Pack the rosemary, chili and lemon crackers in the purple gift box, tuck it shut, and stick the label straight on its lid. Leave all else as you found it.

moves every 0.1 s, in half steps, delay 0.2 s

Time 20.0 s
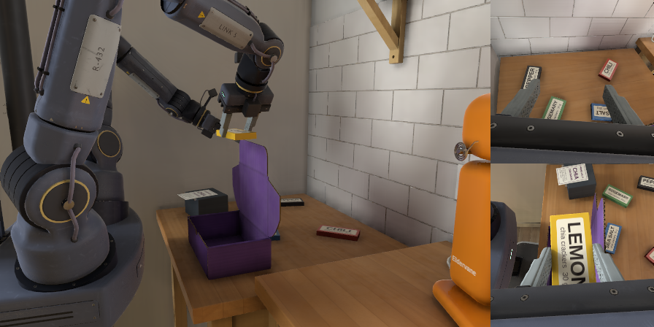C511 R491527468474580555590499544053e455456382 L498540544585552500504493400084e397457515

R479598499500506500500 L590544472503516508500
R492600509500506500500 L585546465503516508500
R502602513500506500500 L583550458503516508497
R509600517500506500500 L578552452505516510500
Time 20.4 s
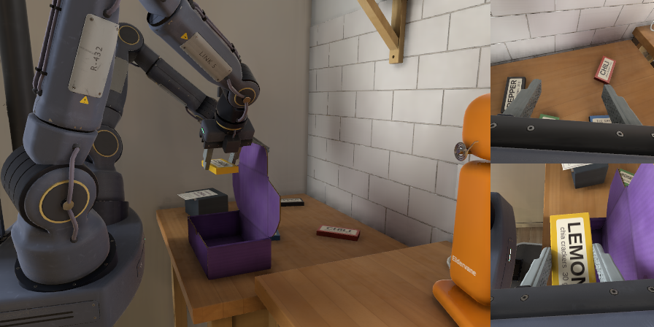C511 R483547467477580556592500539053e457456382 L519549539581558491492495400081e413465529

R512598517500506500500 L572554447505516510500
R509602511 L566556438506518508500
R504600504 L560556436504516507500
R499598501501502499500 L559556432504516507500
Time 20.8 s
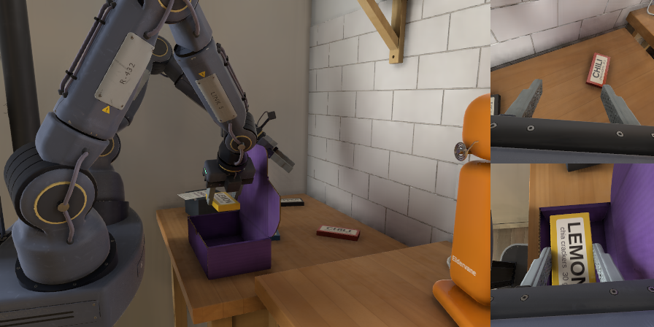C511 R484570471479580556594500535053e471464392 L537561529575564482479496402078e434473531

R499590499 L557556427506516508500
R500564497 L554552430506516508500
R499540499 L552548433506516505500
R499526499 L541536448504512504500
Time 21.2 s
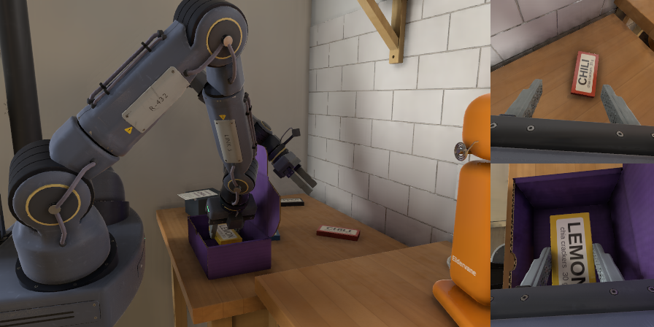C511 R485592472480580557594500534053e488479396 L551574514568569475467498406078e452481524

R499520499500500500517 L526522467503506503500
R499510499 L512508484501502501500
hold
hold
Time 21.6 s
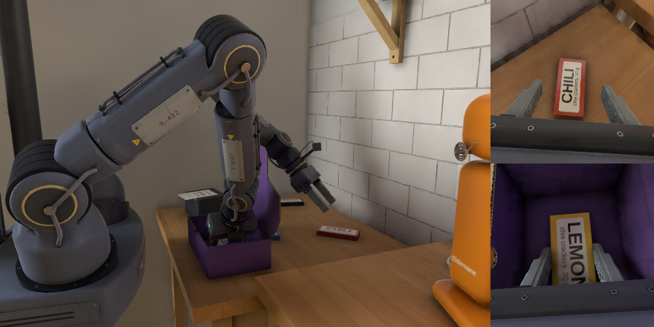C511 R485599471480580557594500534053e493486396 L560583502562573472459500409078e464488515

hold
hold
hold
hold
